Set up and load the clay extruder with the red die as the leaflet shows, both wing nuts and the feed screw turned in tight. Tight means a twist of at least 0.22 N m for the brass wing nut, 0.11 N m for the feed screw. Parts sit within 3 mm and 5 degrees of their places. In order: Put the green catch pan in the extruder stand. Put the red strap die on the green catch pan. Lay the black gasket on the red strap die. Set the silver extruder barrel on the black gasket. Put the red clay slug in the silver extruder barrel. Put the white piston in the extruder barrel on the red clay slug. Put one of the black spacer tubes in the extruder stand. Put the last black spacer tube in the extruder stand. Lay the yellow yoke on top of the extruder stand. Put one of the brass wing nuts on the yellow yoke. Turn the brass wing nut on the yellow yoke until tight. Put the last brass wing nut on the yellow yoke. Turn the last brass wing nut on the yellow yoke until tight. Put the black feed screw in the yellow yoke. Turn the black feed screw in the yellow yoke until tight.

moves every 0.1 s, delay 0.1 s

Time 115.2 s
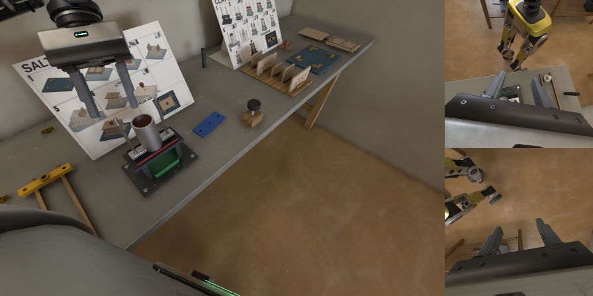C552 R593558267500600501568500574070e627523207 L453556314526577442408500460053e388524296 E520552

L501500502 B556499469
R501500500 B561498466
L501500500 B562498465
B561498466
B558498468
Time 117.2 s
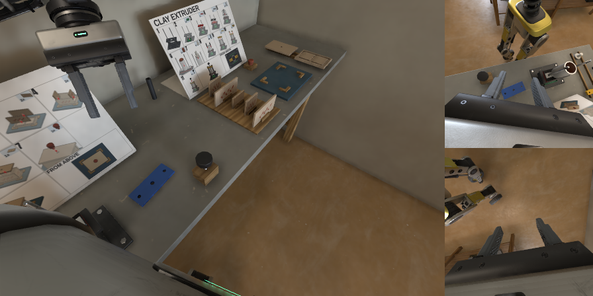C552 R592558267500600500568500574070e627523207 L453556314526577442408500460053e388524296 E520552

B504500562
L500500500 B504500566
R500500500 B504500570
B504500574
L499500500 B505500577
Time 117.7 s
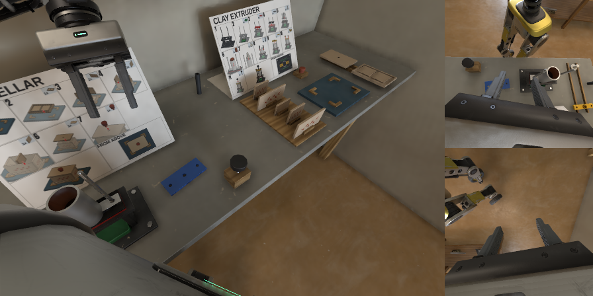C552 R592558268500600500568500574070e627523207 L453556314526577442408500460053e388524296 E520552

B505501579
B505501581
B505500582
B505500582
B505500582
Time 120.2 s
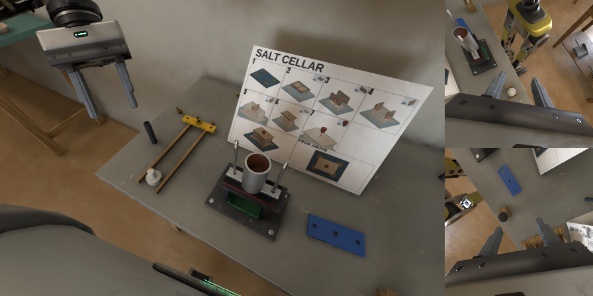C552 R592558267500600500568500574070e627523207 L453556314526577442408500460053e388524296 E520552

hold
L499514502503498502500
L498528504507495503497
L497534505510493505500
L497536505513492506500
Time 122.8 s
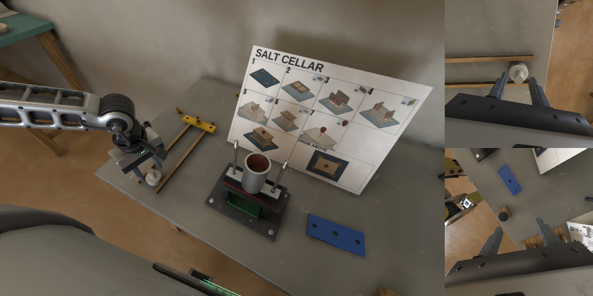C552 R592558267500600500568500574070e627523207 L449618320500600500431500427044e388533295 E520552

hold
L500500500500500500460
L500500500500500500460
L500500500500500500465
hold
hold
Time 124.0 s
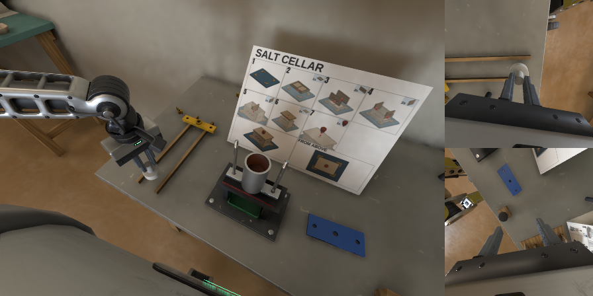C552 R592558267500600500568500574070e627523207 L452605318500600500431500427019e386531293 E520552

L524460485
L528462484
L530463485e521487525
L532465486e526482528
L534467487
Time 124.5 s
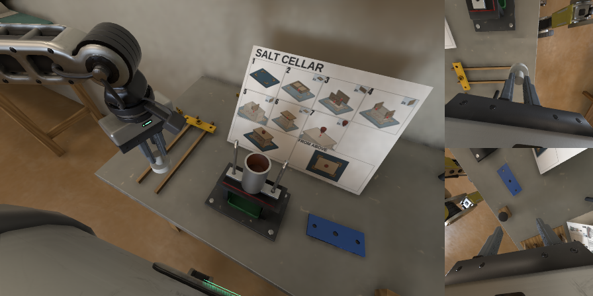C552 R592557267500600500568500574070e627523207 L466583310500600500431500427019e393526302 E520552

L535468488
L536469490
L538470491
L540472493
L542474494
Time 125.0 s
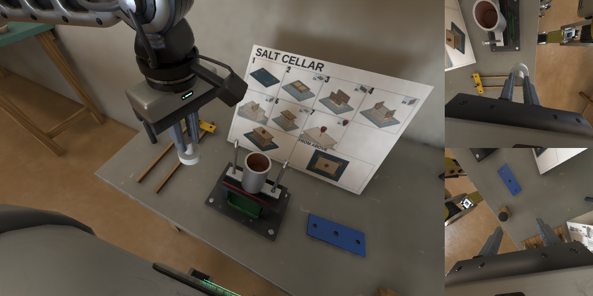C552 R592557267500600500568500574070e627523207 L486565304500600500432500427019e414515317 E520552

L543476496
L544480499e547481507
L545487501
L540502504
L533517505
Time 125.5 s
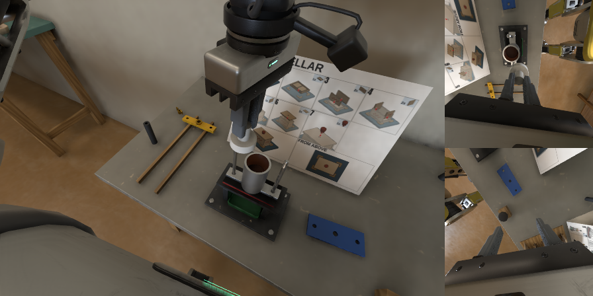C552 R592558267500600500568500574070e627523207 L511555303499600500432500427019e440506323 E520552

L519525504
L507526502
L501525501
L499523500
L500514500
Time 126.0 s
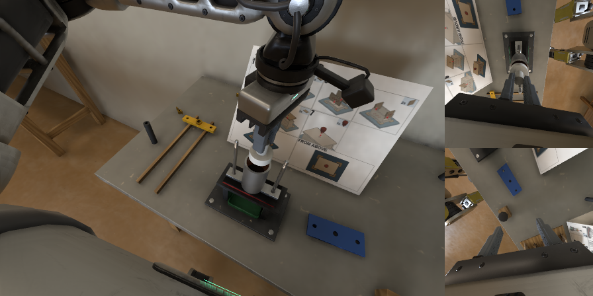C552 R592558267500600500568500574070e627523207 L518568304500600500431500427019e449511325 E520552

hold
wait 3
L499501500
L499503500
L499504500
L500504500
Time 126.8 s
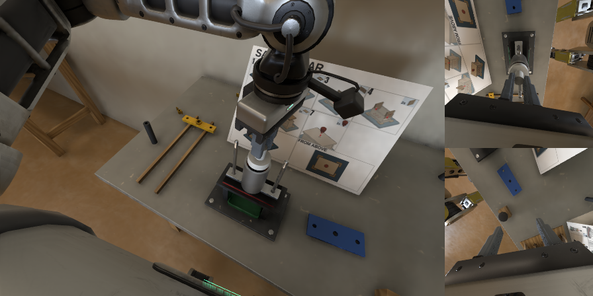C552 R592558267500600500568500574070e627523207 L518571304500600500431500427019e449514326 E520552

L500504500
L500505500
L500505500
L500504500
L500503500
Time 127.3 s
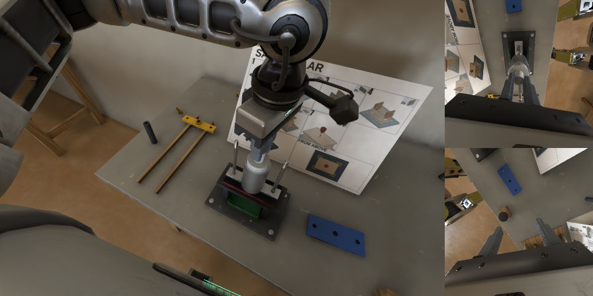C552 R592558267500600500568500574070e627523207 L518574304500600500432500427019e449515326 E520552

hold
hold
hold
L500508500500500500506
L500516500
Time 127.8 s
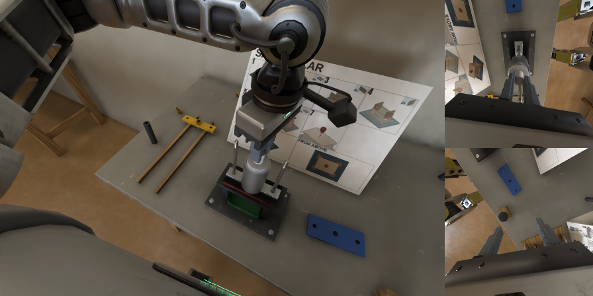C552 R592558267500600500568500574070e627523207 L518575304500600500431500427019e449515326 E520552

L500516500
L500512499
hold
L500502500500500500515
L500500500500500500511
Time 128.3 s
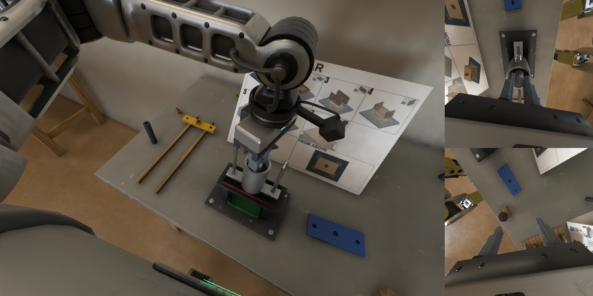C552 R592558267500600500568500574070e627523207 L518581304500600500432500427025e449519327 E520552

hold
hold
hold
hold
L500486501e500489498
L499471502
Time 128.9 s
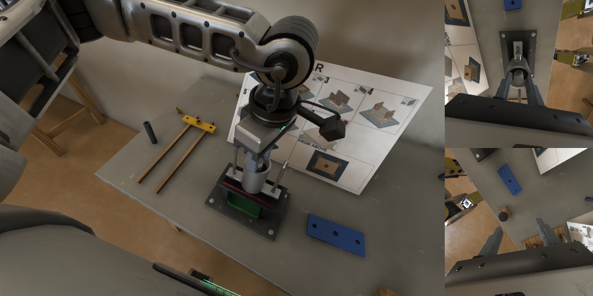C552 R592558267500600500568500574070e627523207 L517580304500600500431500427030e449519327 E520552

L493463506
L484465511500500500503
L472479519
L462495525
L458504528
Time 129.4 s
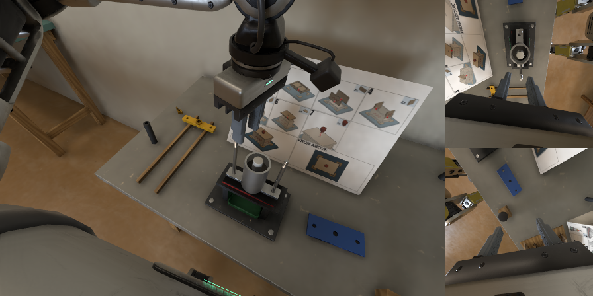C552 R592557267500600500568500574070e627523207 L508565311500600500431500427033e440511325 E520552

L458509529500500500504
L459511528e458509487
L460512528
L460514528
L460515527500500501504
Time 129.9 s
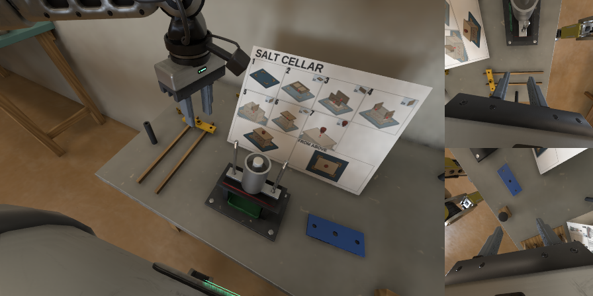C552 R592558267500600500568500574070e627523207 L485571327501600500431500427037e415517319 E520552

L460515527
L460516527
L461518527
L462519527501500500504
L462520527
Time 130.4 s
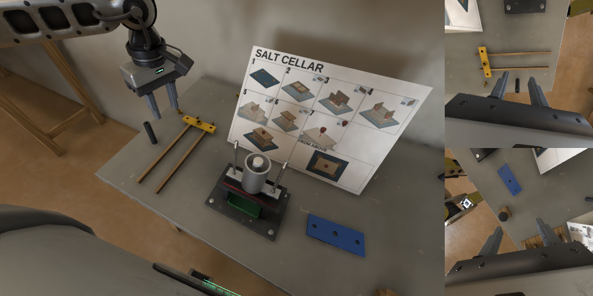C552 R592558267500600500568500574070e627523207 L463580341500600500431500427045e400524309 E520552

L462521526
L464524525
L467527523e495504495
L475527517
L484524510
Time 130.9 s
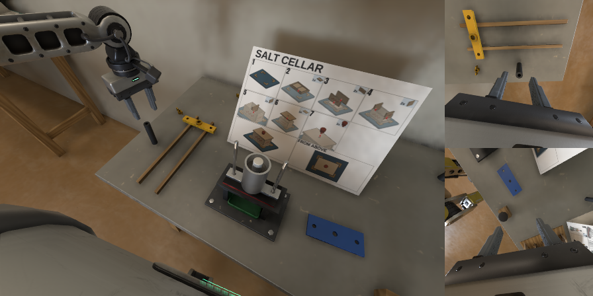C552 R592558267500600500568500574070e627523207 L443594355500600500431500427045e394529303 E520552

L493515505
L498504502500500500500
hold
hold
hold
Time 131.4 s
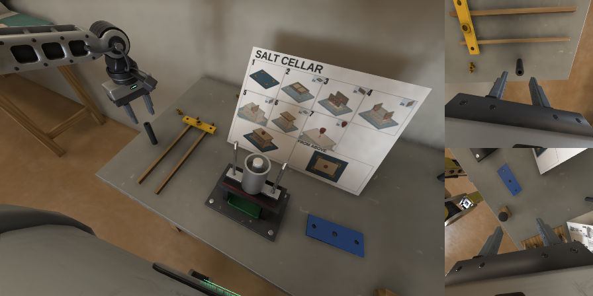C552 R592558267500600500568500574070e627523207 L440599357500600500431500427045e394530303 E520552

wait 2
L501509499
L501518498
L501520498
L500519499
L500518500
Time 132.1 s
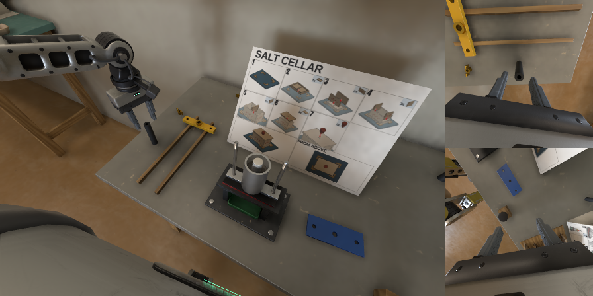C552 R592558267500600500568500574070e627523207 L441605356500600500431500427045e394532304 E520552

L500516500
L500510500
hold
hold
L500500500500500500460
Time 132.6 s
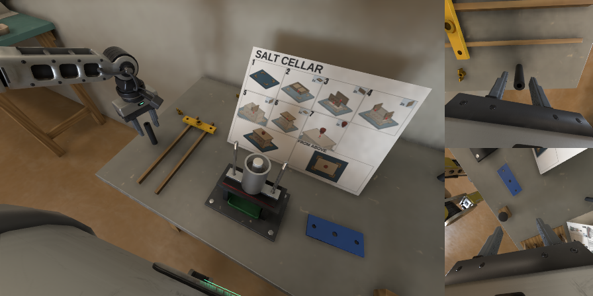C552 R592558267500600500568500574070e627523207 L441612356500600500431500427045e395534305 E520552

L500500500500500500460
L500500500500500500464
hold
hold
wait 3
L503484498
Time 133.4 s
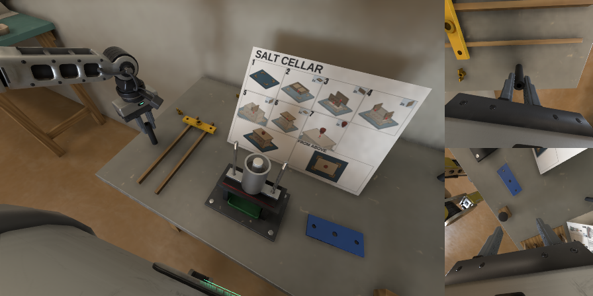C552 R592558267500600500568500574070e627523207 L441612356500600500431500427019e395534305 E520552

L507469495
L515461489
L524460483
Re499500500 L529461480e504487504
L531464478
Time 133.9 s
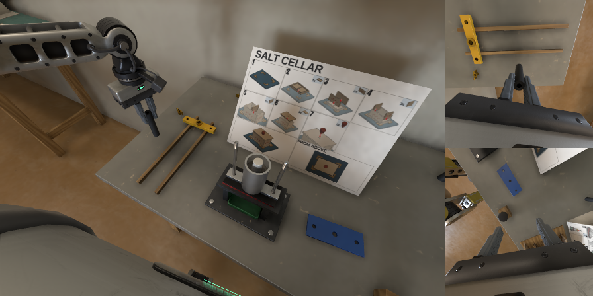C552 R592558267500600500568500574070e627523207 L449594350500600501431501427019e394530304 E520552

L532465477
L534466477
L535468477
L535469476
L535469476
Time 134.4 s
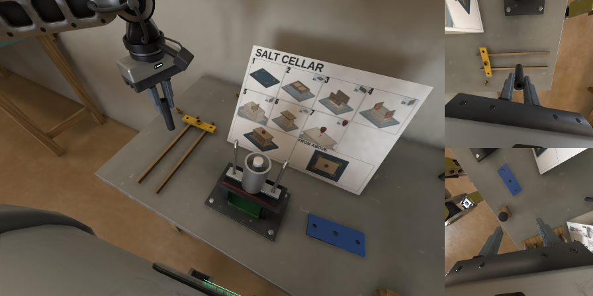C552 R592557267500600500568500574070e627522207 L467574338500600501431500427019e400522309 E520552

L535469476e525482515
L535470475e527480514
L536471474e531481514
L537473474e534481513
L538475474e536480511
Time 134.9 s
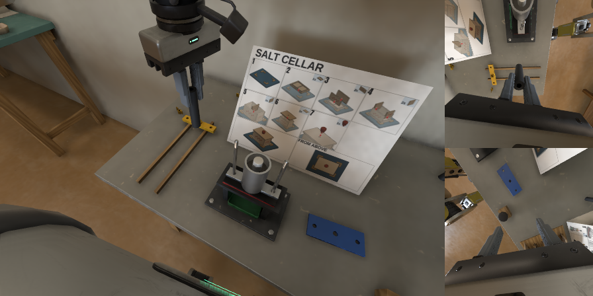C552 R592558267500600500568500574070e627522207 L487557324500600500431500427019e414513317 E520552

L538478474e538479508
L537483475
L529498480
L518512487
L508512495
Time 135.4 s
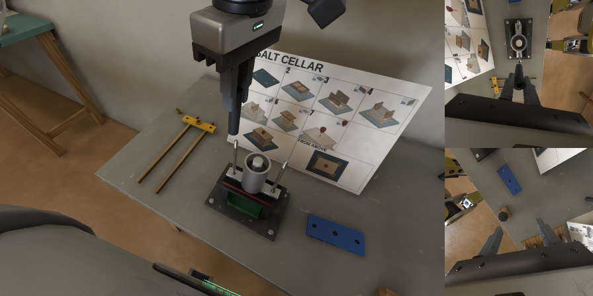C552 R592558267500600500568500574070e627522207 L506550311500600500431500427019e434504322 E520552

L502504499
hold
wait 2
L499501500
L499503500
L499505500
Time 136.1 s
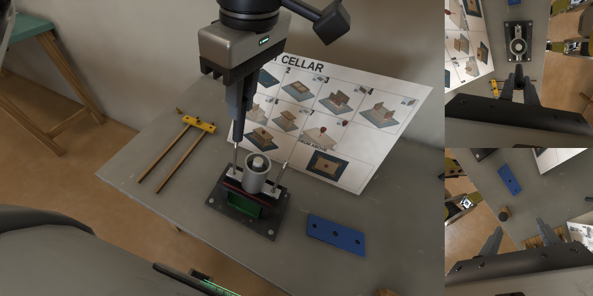C552 R592558267500600500568500574070e627522207 L507553310500600500431500427019e436505322 E520552

L500505500
L500505500
L500506500
L500506500
L500505500
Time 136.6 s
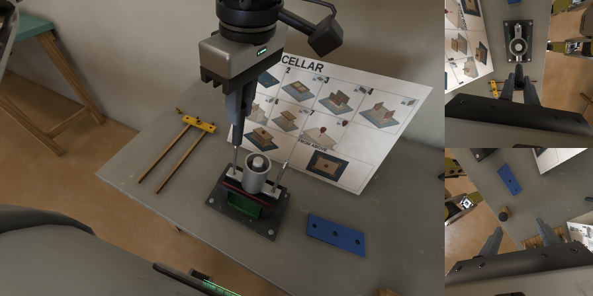C552 R592558267500600500568500574070e627522206 L507556310500600500431500427019e436506323 E520552

L500505500
L500505500
L500505500
L500505500
L500505500
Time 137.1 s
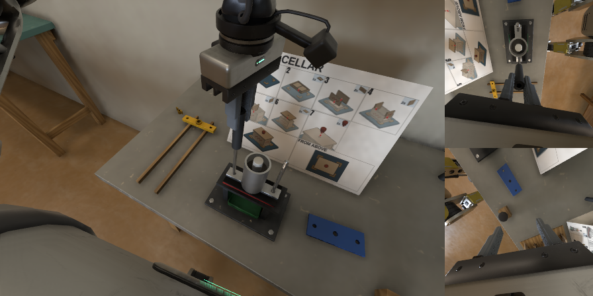C552 R592558267500600500568500574070e627522206 L507559310500600500431500427019e436508323 E520552

L500505500
L500506500
L500500500
hold
hold
hold
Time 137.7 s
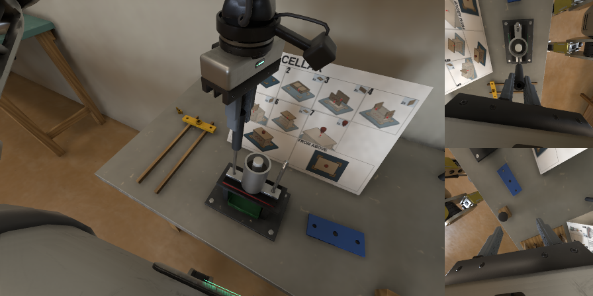C552 R592558267500600500568500574070e627522206 L507559310500600500431500427019e436508323 E520552

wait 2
L502501499
L503502498
L503502500
L502502503
L500502504
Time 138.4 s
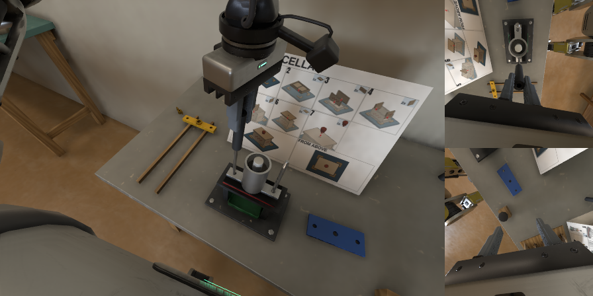C552 R592558267500600500568500574070e627522207 L507559310499600500431500427019e437508324 E520552

L499500504
L498499502
L497499501
L497500499
L498500497
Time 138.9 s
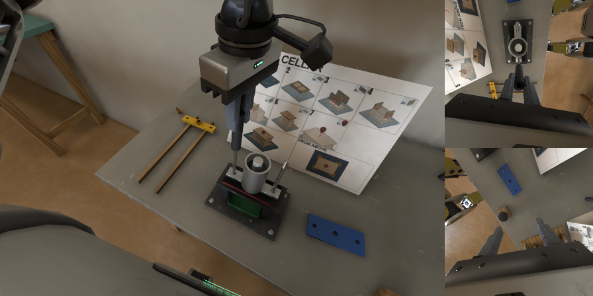C552 R592558267500600500568500574070e627522207 L506560310500600499431500427019e435509323 E520552

L500500497
L502499497
L503499499
L504500500
L502500501
